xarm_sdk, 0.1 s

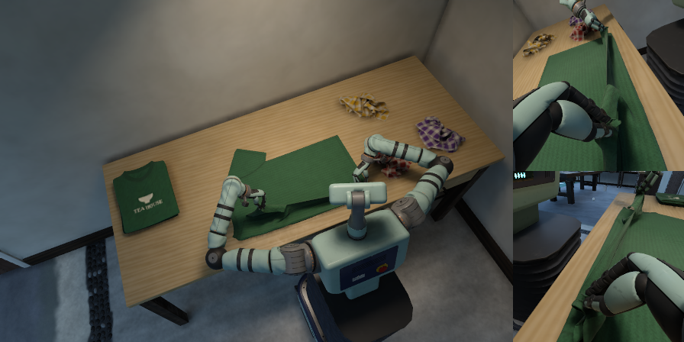R 352 -216 866, -63 -1 -77, 10 99 -9, 0, tips 12 29 105, 18 41 105, 7 43 106. L 406 259 931, -41 0 -91, -30 95 13, 0, tips 11 -30 106, 18 -43 106, 2 -43 106. Base. Camera -266 393 2394, 50 -10 -86, -35 -93 -9
right.set_servo_cartesian([351.9, -216.4, 866.0, -173.4, -38.8, 170.3])
right.set_gripper_position(0)
right.move_thumb(12.3, 29.1, 105.0)
right.move_index(17.6, 40.8, 105.1)
right.move_middle(6.7, 42.5, 105.6)
left.set_servo_cartesian([405.6, 258.8, 931.4, 171.8, -22.8, -159.4])
left.set_gripper_position(2)
left.move_thumb(11.5, -30.2, 105.7)
left.move_index(18.3, -42.7, 105.7)
left.move_middle(2.5, -43.3, 106.4)
base.move(0.0, 0.0, 0.0)

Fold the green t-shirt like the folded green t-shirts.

right.set_servo_cartesian([343.7, -217.1, 876.5, -173.7, -36.6, 170.5])
right.set_gripper_position(5)
right.move_thumb(17.0, 62.4, 88.0)
right.move_index(15.5, 21.3, 94.2)
right.move_middle(3.9, 31.2, 99.4)
left.set_servo_cartesian([382.3, 258.7, 959.7, 172.7, -19.3, -158.8])
left.set_gripper_position(0)
left.move_thumb(17.1, -65.8, 87.3)
left.move_index(14.9, -20.9, 93.8)
left.move_middle(4.6, -30.5, 99.2)
base.move(-0.1, 0.0, 0.0)
